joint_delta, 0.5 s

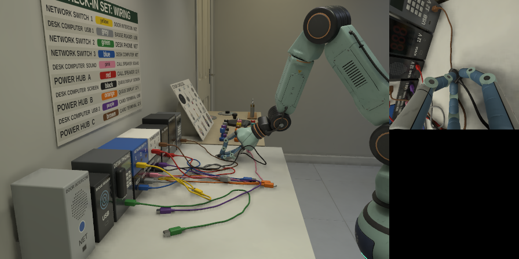R joints 38 18 129 135 39 27, 464 -266 21, 79 -14 -59, -58 11 -81, 13, tips 0 -4 147, 18 9 147, -18 9 147. Torso joints 115. Base. Camera 354 903 381, 18 -96 -22, -98 -19 -1

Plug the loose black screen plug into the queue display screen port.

R500493499493494509487t500513492i481490491m519491491 B500500500
